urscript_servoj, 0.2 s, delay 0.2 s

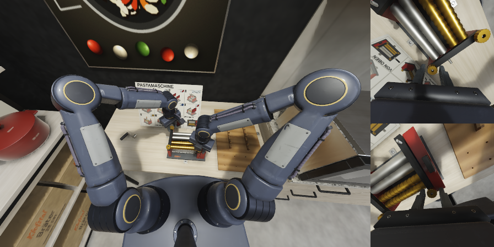R joints 8 32 39 131 -53 49 107, 305 -97 974, 0 0 -100, -54 -84 0, 35. L joints -4 46 26 99 -46 57 -86, 454 51 974, 0 1 -100, -62 78 0, 35. Torso joints 592. Base. Head -3 55. Camera 45 -5 1595, 57 -3 -82, -6 -100 0
servoj([0.1370, 0.5624, 0.6842, 2.2865, -0.9327, 0.8517, 1.8611]) # right
rq_move(173) # right
servoj([-0.0666, 0.8090, 0.4521, 1.7252, -0.8001, 0.9968, -1.4940]) # left
rq_move(173) # left
set_torso([0.592])
set_base([0.000, 0.000, 0.0000])
set_head([-0.0597, 0.9586])

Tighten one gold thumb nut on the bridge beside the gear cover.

servoj([0.2755, 0.6415, 0.8613, 2.2852, -1.0281, 0.9534, 1.0306]) # right
servoj([-0.2030, 0.7714, 0.2586, 1.7239, -0.6497, 0.9252, -0.6931]) # left
set_base([0.000, 0.000, -0.0003])
set_head([-0.0580, 0.9581])
